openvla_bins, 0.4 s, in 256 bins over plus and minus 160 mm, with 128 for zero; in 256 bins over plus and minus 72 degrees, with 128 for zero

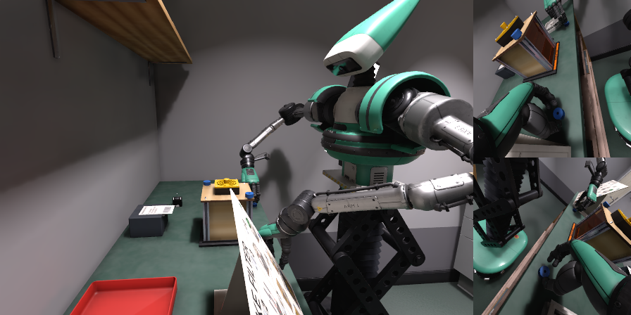R 78 183 1124, 2 98 21, 15 21 -97, 31, tips 15 23 125, 23 70 126, 6 67 124, -10 43 57, -22 40 52. L 104 278 680, 1 98 21, 55 17 -82, 30, tips 15 -23 124, 24 -66 124, 6 -68 125, -10 -43 56, -22 -42 51. Base. Camera 450, 0 -98 -21

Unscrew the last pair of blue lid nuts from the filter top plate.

127 61 114 129 143 132 80 128 129 128 128 128 128 129 129 128 128 126 133 128 129 132 126 74 121 129 153 134 79 127 128 128 128 126 129 129 127 129 128 128 130 129 128 130 128 128 128
